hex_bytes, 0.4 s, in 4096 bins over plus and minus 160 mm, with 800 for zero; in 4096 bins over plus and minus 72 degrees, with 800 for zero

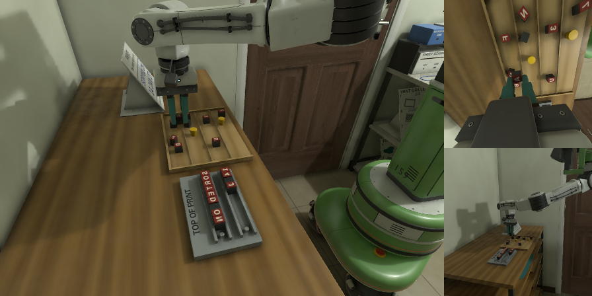R -109 327 582, -1 100 0, 97 1 26, 19. Base. Camera 412, 0 59 81, 100 0 0

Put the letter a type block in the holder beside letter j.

3CA94D7F784B7FC800FFE800800800
